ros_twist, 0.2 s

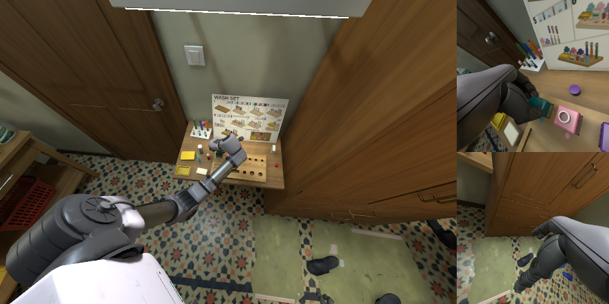R 271 -330 84, 0 0 -100, 100 0 0, 96, tips 15 -12 123, 26 105 124, 5 106 125, -16 106 122, -40 102 103. L 491 405 99, 0 0 -100, -3 -100 0, 24, tips 15 -25 124, 22 -63 126, 5 -66 125, -11 -40 66, -27 -38 59. Base. Head 45 60. Camera 208 47 856, 35 36 -86, 71 -70 0

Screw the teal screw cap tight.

right_twist: {linear: {x: 0.000, y: 0.000, z: 0.000}, angular: {x: 0.00, y: 0.00, z: 0.00}}
right_gripper: {position: 0.096}
right_thumb: {thumb_x: 0.000, thumb_y: 0.000, thumb_z: 0.000}
right_index: {index_x: 0.000, index_y: 0.000, index_z: 0.000}
right_middle: {middle_x: 0.000, middle_y: 0.000, middle_z: 0.000}
right_ring: {ring_x: 0.000, ring_y: 0.000, ring_z: 0.000}
right_little: {little_x: 0.000, little_y: 0.000, little_z: 0.000}
left_twist: {linear: {x: 0.000, y: -0.003, z: -0.001}, angular: {x: -0.01, y: 0.01, z: -1.96}}
left_gripper: {position: 0.005}
left_thumb: {thumb_x: 0.008, thumb_y: -0.088, thumb_z: -0.027}
left_index: {index_x: -0.004, index_y: 0.031, index_z: -0.012}
left_middle: {middle_x: 0.000, middle_y: 0.040, middle_z: -0.017}
left_ring: {ring_x: 0.001, ring_y: 0.000, ring_z: -0.008}
left_little: {little_x: 0.000, little_y: 0.001, little_z: -0.005}
cmd_vel: {linear: {x: 0.000, y: 0.000}, angular: {z: 0.00}}
head: {pan: 0.00, tilt: 0.00}
